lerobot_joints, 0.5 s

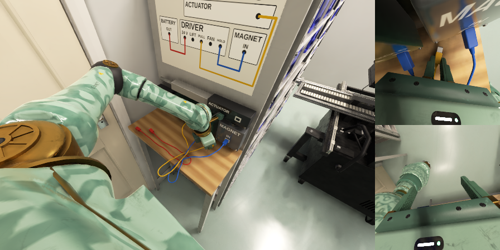R joints 25 145 -35 141 142 -61 28, 224 -412 260, 0 0 -100, 0 -100 0, 110. L joints 87 54 -111 109 76 -60 52, 471 242 30, 30 -12 -94, -52 -85 -6, 14. Torso joints 392. Base. Head 41 45. Camera 110 53 551, 53 46 -71, 66 -75 0
{"right_j1.pos": 25.3, "right_j2.pos": 144.9, "right_j3.pos": -35.2, "right_j4.pos": 141.3, "right_j5.pos": 142.2, "right_j6.pos": -61.2, "right_j7.pos": 27.6, "right_grip.pos": 100, "left_j1.pos": 86.6, "left_j2.pos": 53.7, "left_j3.pos": -111.4, "left_j4.pos": 109.4, "left_j5.pos": 76.3, "left_j6.pos": -59.9, "left_j7.pos": 52.1, "left_grip.pos": 13, "t1.pos": 392.1, "forward.pos": 0.0, "left.pos": 0.0, "turn_left.pos": 0.0, "pan.pos": 41.0, "tilt.pos": 45.0}

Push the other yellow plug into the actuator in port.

{"right_j1.pos": 25.2, "right_j2.pos": 144.9, "right_j3.pos": -35.3, "right_j4.pos": 141.4, "right_j5.pos": 142.0, "right_j6.pos": -61.1, "right_j7.pos": 27.7, "right_grip.pos": 100, "left_j1.pos": 99.5, "left_j2.pos": 54.5, "left_j3.pos": -110.0, "left_j4.pos": 120.3, "left_j5.pos": 89.5, "left_j6.pos": -73.7, "left_j7.pos": 73.0, "left_grip.pos": 0, "t1.pos": 392.7, "forward.pos": 0.1, "left.pos": 0.0, "turn_left.pos": 0.0, "pan.pos": 41.0, "tilt.pos": 45.0}
